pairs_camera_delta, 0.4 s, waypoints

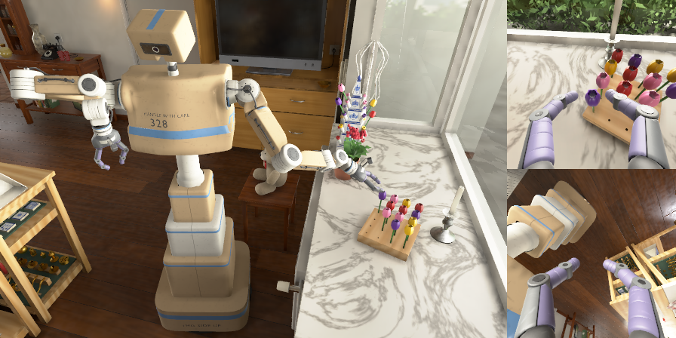R -511 -20 1248, -3 73 68, -80 40 -46, 36, tips 0 -27 146, 0 26 147. L 552 73 1492, 84 49 23, -10 55 -83, 42, tips 0 30 145, 0 -29 146. Base. Camera 1110, -2 -83 -56

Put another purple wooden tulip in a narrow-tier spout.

R: position x=+0 y=+0 z=+0 grip=-1 thumb thumb_x=+0 thumb_y=-1 thumb_z=+0 index index_x=+0 index_y=+0 index_z=+0 | L: position x=+17 y=+42 z=+26 rotation rx=+0.1 ry=+0.2 rz=+0.3 grip=+1 index index_x=+0 index_y=-1 index_z=+0 | base forward=+0 left=+0 turn_left=+0.0
